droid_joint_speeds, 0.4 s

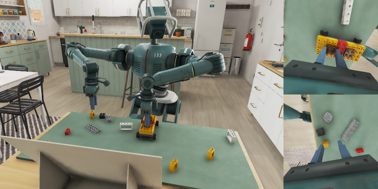R joints 108 47 -110 111 -81 79 -53, 427 -193 108, 0 0 -100, 91 41 0, 46. L joints 105 34 -112 105 -81 76 -9, 435 130 82, -1 3 -100, -97 -23 0, 30. Torso joints 350. Base. Camera 1196 424 546, -86 -37 -36, -40 92 1

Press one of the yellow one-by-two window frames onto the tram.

[0.00, 0.24, -0.04, 0.17, -0.08, 0.01, -0.06, 0.59, 0.10, 0.13, 0.05, 0.03, 0.08, 0.12, -0.14, 0.73, 0.000, 0.000, 0.000, 0.000]
